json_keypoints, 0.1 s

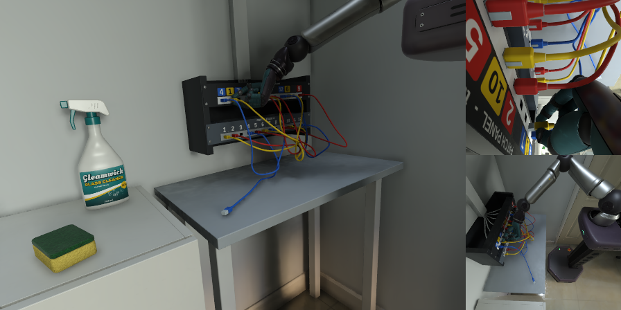R 615 131 1044, 60 79 -12, -27 6 -96, 0, tips 9 38 123, 16 56 125, 7 45 63, -10 44 55, -22 42 51. Base. Camera -40 586 1031, 82 -53 -20, -56 -83 -8
{"arm": {"points": [543.0, 35.5, 1057.5, 617.5, 130.0, 1053.3, 612.2, 131.2, 1034.1], "thumb": [9.3, 38.2, 123.0], "index": [16.0, 55.8, 125.5], "middle": [6.7, 45.3, 62.6], "ring": [-9.9, 43.7, 55.4], "little": [-21.9, 41.9, 50.7]}, "base": [0.0, 0.0, 0.000]}

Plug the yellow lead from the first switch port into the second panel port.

{"arm": {"points": [550.6, 35.4, 1057.8, 625.5, 129.6, 1053.7, 620.2, 130.9, 1034.5], "thumb": [18.3, 67.2, 110.0], "index": [22.0, 25.8, 109.5], "middle": [6.6, 45.3, 62.7], "ring": [-10.1, 43.5, 55.4], "little": [-22.2, 41.8, 51.2]}, "base": [0.1, 0.0, 0.000]}
